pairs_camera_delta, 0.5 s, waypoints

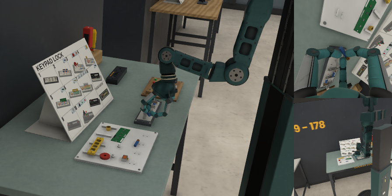R 1 60 1564, -56 77 30, -78 -62 11, 11, tips 0 -13 135, 14 8 137, -11 6 134. Base. Camera 744, 9 -91 -40

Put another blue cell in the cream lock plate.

position x=+3 y=-30 z=+55 rotation rx=+17.3 ry=-38.5 rz=-13.8 grip=-11 thumb thumb_x=+0 thumb_y=+2 thumb_z=-1 index index_x=-8 index_y=-5 index_z=-6 middle middle_x=+4 middle_y=-2 middle_z=-3
